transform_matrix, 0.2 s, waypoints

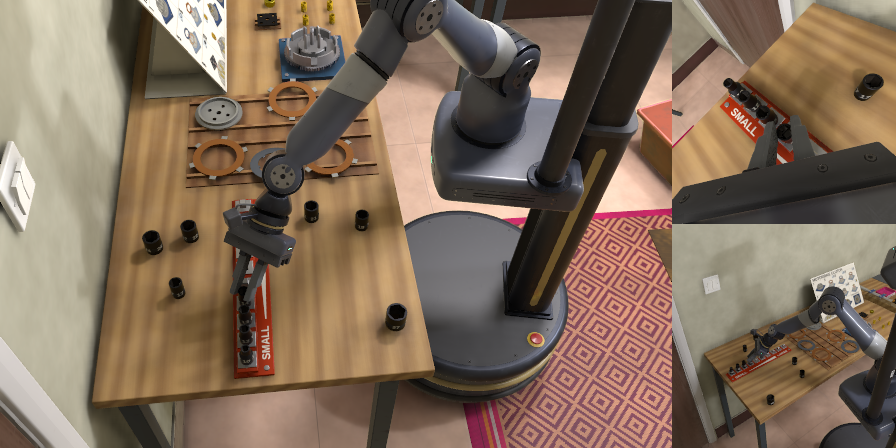R 509 507 59, 26 62 -75, 92 -38 0, 19. Base. Camera 280 1109 1045, 7 -61 -79, -99 -12 1
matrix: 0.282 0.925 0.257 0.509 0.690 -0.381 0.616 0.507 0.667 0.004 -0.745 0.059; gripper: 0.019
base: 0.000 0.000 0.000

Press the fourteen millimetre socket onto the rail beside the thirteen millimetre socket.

matrix: 0.281 0.924 0.258 0.509 0.690 -0.382 0.615 0.506 0.667 0.005 -0.745 0.059; gripper: 0.001
